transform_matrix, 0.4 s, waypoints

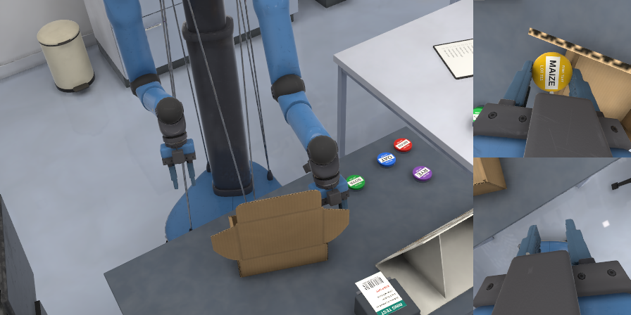R 471 -59 146, 36 6 -93, 17 -99 0, 40. L 618 357 116, 23 10 -97, 33 -94 -2, 56. Base. Camera 1687 249 1412, -72 -9 -69, -2 99 -11
right matrix: 0.916 0.171 0.364 0.471 0.159 -0.985 0.063 -0.059 0.369 0.000 -0.929 0.146; gripper: 0.040
left matrix: 0.914 0.332 0.234 0.618 0.317 -0.943 0.100 0.357 0.254 -0.018 -0.967 0.116; gripper: 0.056
base: 0.000 0.000 0.000

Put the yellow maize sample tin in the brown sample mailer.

right matrix: 0.916 0.171 0.364 0.471 0.159 -0.985 0.064 -0.059 0.369 0.000 -0.929 0.146
left matrix: 0.961 0.005 0.278 0.636 0.004 -1.000 0.006 0.205 0.278 -0.004 -0.961 0.106; gripper: 0.048
